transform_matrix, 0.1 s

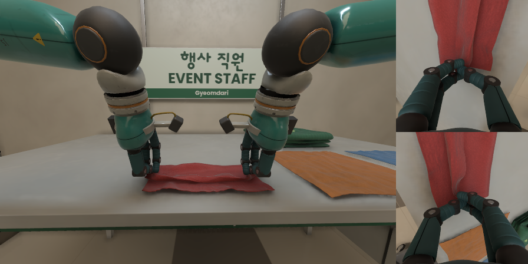R 470 -122 830, 42 0 -91, 91 0 42, 0, tips 0 1 141, 12 -1 143, -12 2 144. L 470 109 832, 43 0 -90, -90 0 -43, 0, tips 0 -1 141, 12 -4 146, -12 3 142. Base. Head 0 9. Camera 187 0 959, 99 0 -15, 0 -100 0
right matrix: -0.001 0.907 0.420 0.470 1.000 0.000 0.002 -0.122 0.002 0.420 -0.907 0.830; gripper: 0.000; thumb: 0.000 0.001 0.141; index: 0.012 -0.001 0.143; middle: -0.012 0.002 0.144
left matrix: 0.002 -0.905 0.426 0.470 -1.000 -0.004 -0.005 0.109 0.006 -0.426 -0.905 0.832; gripper: 0.000; thumb: 0.000 -0.001 0.141; index: 0.012 -0.004 0.146; middle: -0.012 0.003 0.142
base: 0.000 0.000 0.000
head: -0.001 0.150

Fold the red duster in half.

right matrix: -0.001 0.922 0.388 0.473 1.000 0.000 0.002 -0.123 0.002 0.388 -0.922 0.833; gripper: 0.001; thumb: 0.000 -0.014 0.145; index: 0.012 0.013 0.146; middle: -0.012 0.012 0.146
left matrix: 0.002 -0.919 0.394 0.475 -1.000 -0.004 -0.005 0.108 0.006 -0.394 -0.919 0.835; gripper: 0.002; thumb: 0.000 0.014 0.145; index: 0.012 -0.014 0.146; middle: -0.012 -0.014 0.146
head: -0.003 0.150
